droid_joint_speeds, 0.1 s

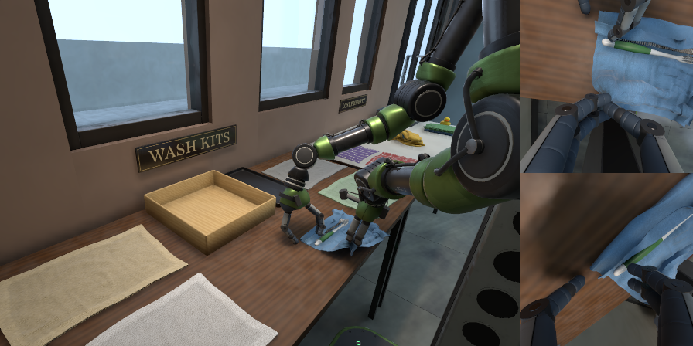R joints -41 11 55 29 -49 162, 322 99 29, -47 -1 -88, -56 -77 30, 59, tips 0 -39 146, 12 38 147, -12 37 147. L joints -49 -37 104 34 -33 113, 186 76 70, 17 0 -98, 2 -100 0, 0, tips 0 4 143, 12 -2 146, -12 2 144. Torso joints 842. Base. Camera -16 749 546, 58 -71 -41, -76 -64 4

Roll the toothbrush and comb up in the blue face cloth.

[0.00, 0.00, 0.00, 0.00, 0.00, 0.00, 0.52, 0.000, -0.014, -0.001, 0.000, 0.000, 0.000, 0.000, 0.000, 0.000, 0.00, 0.00, 0.00, 0.00, 0.00, 0.00, 1.00, 0.000, 0.000, 0.000, 0.000, 0.000, 0.000, 0.000, 0.000, 0.000, 0.000, 0.000, 0.000, 0.00]
